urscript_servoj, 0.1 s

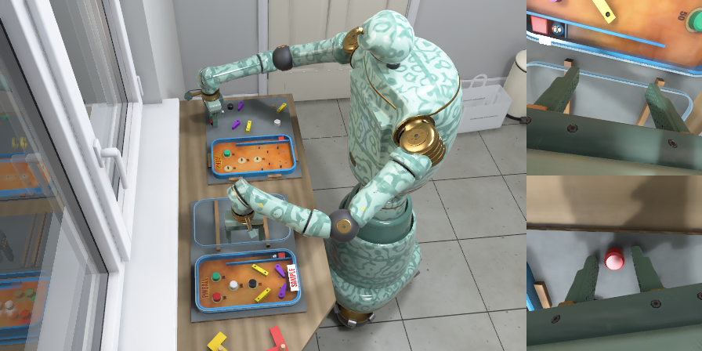R joints 62 39 -48 57 92 -106 35, 579 -403 27, 0 0 -100, 13 -99 0, 42. L joints 65 25 -49 73 99 -129 -19, 579 217 90, -1 0 -100, 99 -14 -1, 84. Torso joints 302. Base. Camera 735 1130 1425, -15 -65 -75, -97 23 0
servoj([1.0774, 0.6795, -0.8390, 0.9989, 1.6003, -1.8527, 0.6044]) # right
rq_move(157) # right
servoj([1.1369, 0.4335, -0.8540, 1.2753, 1.7332, -2.2445, -0.3269]) # left
rq_move(60) # left
set_torso([0.302])
set_base([0.000, 0.000, 0.0000])

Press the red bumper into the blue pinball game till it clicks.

servoj([1.0788, 0.6765, -0.8392, 0.9921, 1.5983, -1.8507, 0.6003]) # right
rq_move(249) # right
